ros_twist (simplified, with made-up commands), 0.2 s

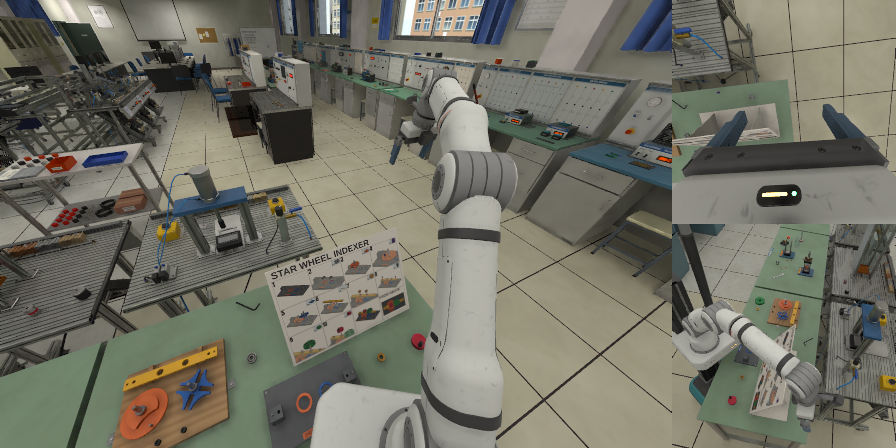R 753 16 515, 23 13 -97, 50 -87 0, 110. Base. Camera 8 161 835, 75 10 -65, 13 -99 0

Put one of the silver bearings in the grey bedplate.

twist: {linear: {x: -0.037, y: 0.070, z: 0.008}, angular: {x: 0.00, y: 0.00, z: 0.00}}
gripper: {position: 0.070}
cmd_vel: {linear: {x: -0.010, y: -0.001}, angular: {z: 0.01}}
